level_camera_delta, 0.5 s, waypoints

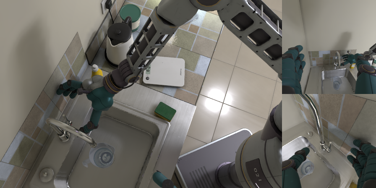R -262 1130 356, -72 64 -29, -39 -2 92, 170, tips 0 -96 232, 37 106 231, 0 102 232, -37 93 235. L 18 752 -54, -86 7 51, 51 -2 86, 202, tips 0 120 232, 37 -117 234, 0 -117 234, -37 -117 234. Camera 2204, 3 93 37, 100 -3 0

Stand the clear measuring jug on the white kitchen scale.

R610566482502486495491t500500500i500488504m500491502r500500500 L500501499500500500500
